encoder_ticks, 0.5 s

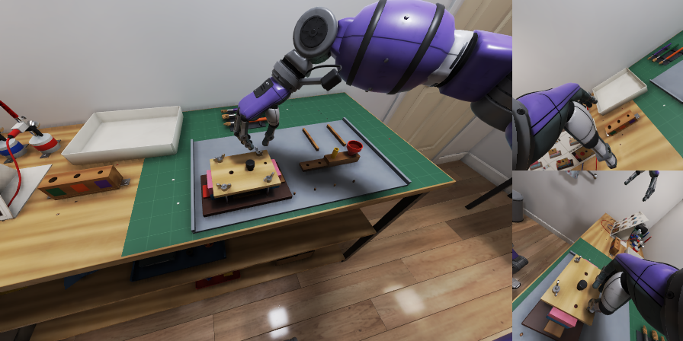R joints 126 48 -92 96 119 -64 -45, 505 -105 144, 0 0 -100, 3 100 0, 21, tips 15 29 124, 21 64 125, 4 65 126, -13 66 122. L joints 141 75 -72 106 87 -94 30, 477 352 328, 0 0 -100, -100 0 0, 96, tips 15 12 123, 21 -106 124, 4 -106 125, -13 -107 122. Torso joints 382. Base. Head -14 48. Camera 178 -19 420, 65 -16 -74, -24 -97 0
3478,2594,1005,3145,3405,1315,1534,21,15,29,124,21,64,125,4,65,126,-13,66,122,3650,2900,1232,3252,3034,982,2391,96,15,12,123,21,-106,124,4,-106,125,-13,-107,122,382,0,0,2048,1889,2594

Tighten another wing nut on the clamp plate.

3420,2527,1046,2992,3471,1148,1238,21,14,29,124,21,65,125,4,65,126,-13,66,122,3650,2901,1231,3252,3035,983,2391,96,15,12,123,21,-106,124,4,-106,125,-13,-107,122,382,0,0,2048,1889,2594
